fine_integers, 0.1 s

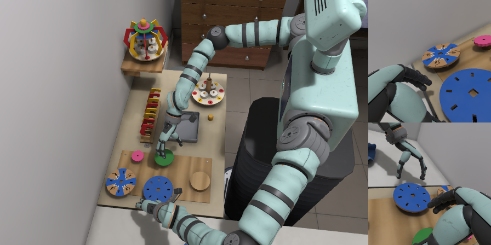R 434 150 122, -32 23 -92, 61 79 -1, 72, tips 13 -3 105, 18 81 106, 3 82 106. L 451 354 59, 5 -42 -91, -99 -12 0, 72, tips 13 3 105, 18 -82 106, 4 -82 106. Base. Camera 243 674 1082, 15 -56 -81, -97 -25 0
43441,14970,12193,-8906,-26041,-1633,7209,1281,-319,10480,1807,8118,10572,295,8183,10563,45138,35419,5944,21118,-18630,4696,7183,1319,263,10461,1807,-8190,10573,357,-8169,10551,0,0,0

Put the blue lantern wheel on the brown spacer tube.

44158,17980,10575,-12272,-24717,-2497,7246,1289,-364,10477,1811,8119,10571,298,8196,10564,45120,35453,5927,21112,-18626,4698,7198,1317,262,10463,1814,-8226,10557,353,-8153,10551,-5,-5,-5
